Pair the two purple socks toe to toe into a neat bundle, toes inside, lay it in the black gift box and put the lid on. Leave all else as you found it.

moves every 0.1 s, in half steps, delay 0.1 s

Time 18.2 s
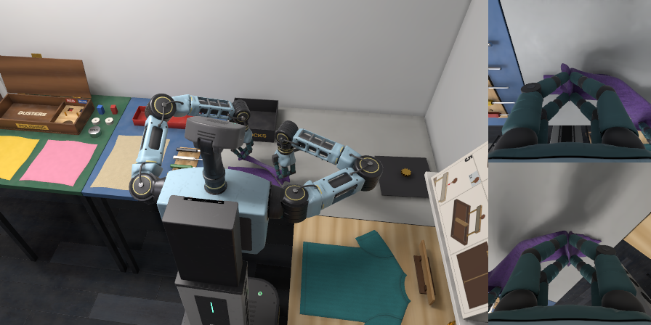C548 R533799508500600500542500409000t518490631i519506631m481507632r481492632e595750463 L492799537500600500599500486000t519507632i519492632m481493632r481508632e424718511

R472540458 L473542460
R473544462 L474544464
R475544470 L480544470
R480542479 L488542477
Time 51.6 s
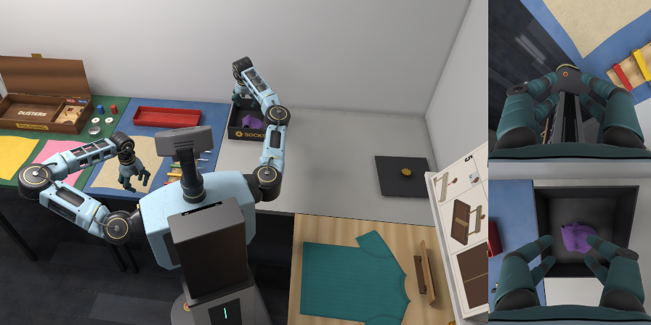C548 R496784603503597522599500486047t518469631i519531631m481532631r481468631e525742521 L390793493500600500576500565030t519523631i519477631m481477631r481523631e343721434

R549506472
R579510457e600508471
R599514444
R612516437
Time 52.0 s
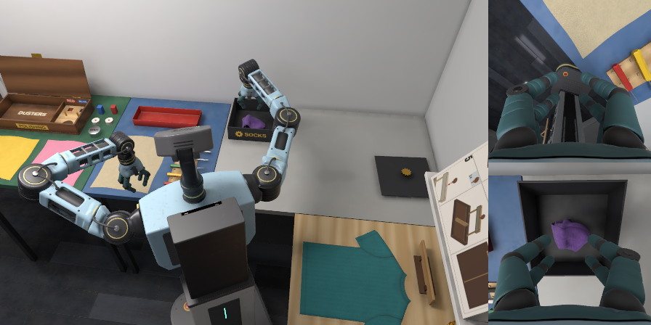C548 R504785599503597523599500486052t518466631i519534631m481533631r481467631e534743519 L390793493500600500576500565030t519523631i519477631m481477631r481523631e343721434

R617518435
R621518433
R621516433498502501500
R621514433500504500500
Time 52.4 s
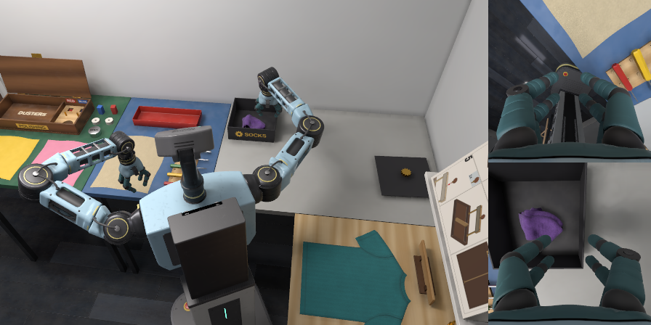C548 R524788588503597523599500486052t518466631i519534631m481533631r481467631e554746509 L390793493500600500576500565030t519523631i519477631m481477631r481523631e343722434

R621510433500508500500
R621508433499512498500
R621506433499516498500
R619504434501520497500
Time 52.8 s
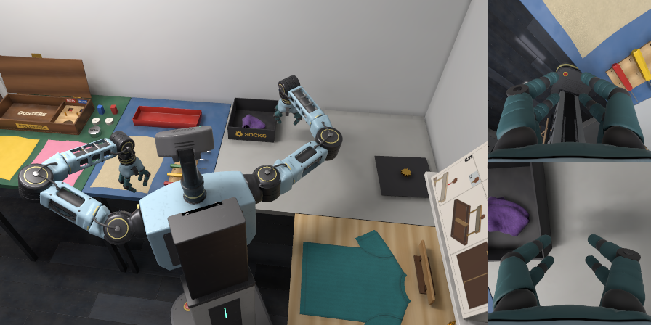C548 R544790578504597523598500482052t518466631i519534631m481533631r481467631e568747496 L390793493500600500576500565030t519523631i519477631m481477631r481523631e343722434

R619502434502522499500
R619502434502522499500
R619502434502522499500
R619502434501522497500
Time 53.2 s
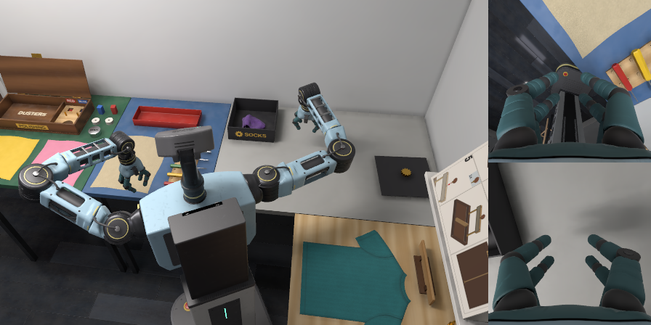C548 R564791567507597524595500470052t518466631i519534631m481533631r481467631e576748482 L390793493500600500576500565030t519523631i519477631m481477631r481523631e343722434

R619502434503522496500
R618502432503522496500
R619502434503522496500e516506435
R619502434501522497500e512506440
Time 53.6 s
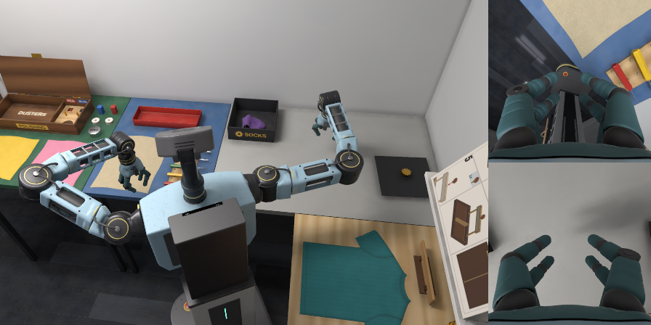C548 R584791556512596524591500458052t518466631i519534631m481533631r481467631e581748469 L390793493500600500576500565030t519523631i519477631m481477631r481523631e343722434

R619502434502520499500e506506447
R619502434502520499500e503504453
R619502434503522496500e501508459
R619502434503522496500
